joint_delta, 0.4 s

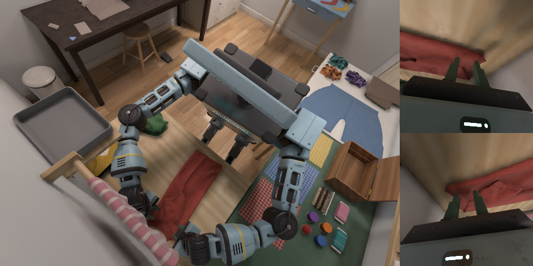R joints 107 21 -87 68 -83 69 -48, 608 -56 809, -3 39 -92, -100 -2 3, 31. L joints 101 24 -77 71 -90 74 -45, 606 79 808, -2 -40 -92, 100 3 -3, 32. Torso joints 372. Base. Camera 616 47 1709, -46 -17 -87, -56 81 14

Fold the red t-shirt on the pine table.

R492467502439506502470500 L497466499438505501471500 B500500500
